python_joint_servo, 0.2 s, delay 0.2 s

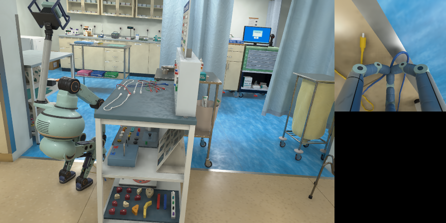R joints 0 106 59 -4 1 43, 339 4 38, 1 0 -100, 78 -62 1, 2, tips 0 -9 133, 8 5 133, -8 5 133. Torso joints 11. Base. Camera -1361 -1421 1336, 86 39 -33, 43 -90 7
arm.servo_j([-0.007, 1.850, 1.029, -0.064, 0.009, 0.744])
arm.gripper.move(0.002)
arm.move_thumb(0.000, -0.009, 0.133)
arm.move_index(0.008, 0.005, 0.133)
arm.move_middle(-0.008, 0.005, 0.133)
torso.move(0.011)
base.move(0.000, 0.000, 0.000)

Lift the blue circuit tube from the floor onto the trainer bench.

arm.servo_j([-0.015, 1.704, 1.243, 0.006, -0.059, 0.674])
arm.gripper.move(0.000)
arm.move_thumb(0.000, 0.000, 0.127)
arm.move_index(-0.004, -0.002, 0.124)
arm.move_middle(0.004, -0.002, 0.124)
